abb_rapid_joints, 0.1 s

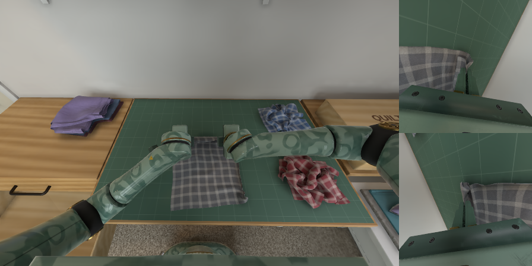R joints 77 33 -100 115 48 -92 30, 514 -103 840, 67 3 -74, -74 -4 -67, 2. L joints 33 12 -50 111 29 -111 -1, 510 66 841, 67 2 -75, 74 3 67, 2. Torso joints 295. Base. Head 0 52. Camera 159 0 1323, 62 0 -78, 0 -100 0
T_ROB_R: MoveAbsJ [77.1,33.0,-100.2,115.0,48.1,-92.4,30.5], vmax, fine, tool0;
T_ROB_R: g_MoveTo 2.2;
T_ROB_L: MoveAbsJ [32.8,12.3,-49.9,111.0,29.2,-111.1,-1.3], vmax, fine, tool0;
T_ROB_L: g_MoveTo 2.3;
Set_torso [294.6];
Set_base [0.0,0.0,0.0];
Set_head [0.1,51.6];

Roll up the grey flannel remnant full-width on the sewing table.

T_ROB_R: MoveAbsJ [72.3,33.4,-102.6,118.0,36.5,-97.0,37.0], vmax, fine, tool0;
T_ROB_R: g_MoveTo 4.5;
T_ROB_L: MoveAbsJ [29.9,15.9,-56.0,114.0,17.6,-104.8,2.2], vmax, fine, tool0;
T_ROB_L: g_MoveTo 4.6;
Set_base [0.0,0.1,0.0];
Set_head [0.1,51.7];
